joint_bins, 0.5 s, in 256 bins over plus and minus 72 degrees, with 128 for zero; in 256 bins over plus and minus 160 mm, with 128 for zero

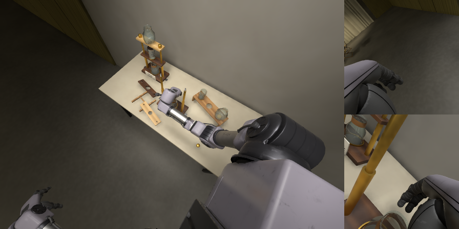R joints 9 8 80 -29 -79 78, 474 -432 141, 1 -1 -100, 26 -97 1, 65, tips 15 6 124, 24 86 125, 5 87 126, -14 81 122, -36 84 109. L joints 21 20 77 22 -62 -5, 592 425 195, 0 0 -100, -100 0 0, 96, tips 15 12 123, 26 -105 124, 5 -106 125, -16 -106 122, -40 -102 103. Torso joints 563. Base. Camera 195 -47 932, 23 -32 -92, -81 -59 0

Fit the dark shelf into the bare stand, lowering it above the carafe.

134 132 157 132 97 111 190 128 128 128 128 128 128 128 128 128 128 130 128 128 128 128 128 128 128 128 128 128 255 128 128 128 128 128 128 128 128 128 128 128 128 128 128 128 128 128 128 128
